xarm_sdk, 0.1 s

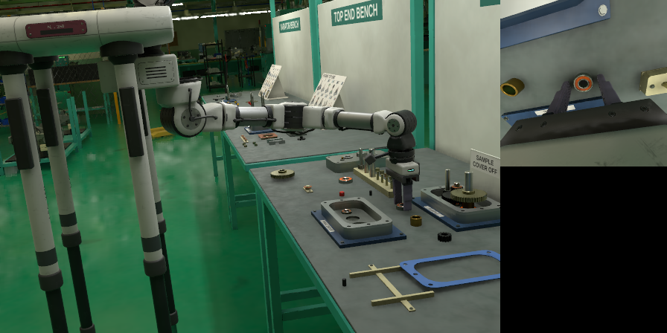R 809 -178 837, 0 0 -100, 0 100 0, 50. Base. Camera 219 -1480 1309, 13 96 -23, 98 -15 -9
arm.set_servo_cartesian([808.6, -177.8, 837.3, -179.8, 0.2, 179.9])
arm.set_gripper_position(387)
base.move(0.0, 0.0, 0.0)

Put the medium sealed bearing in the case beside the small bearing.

arm.set_servo_cartesian([808.5, -177.8, 837.4, -179.8, 0.3, 179.9])
arm.set_gripper_position(78)
base.move(0.1, 0.1, 0.0)
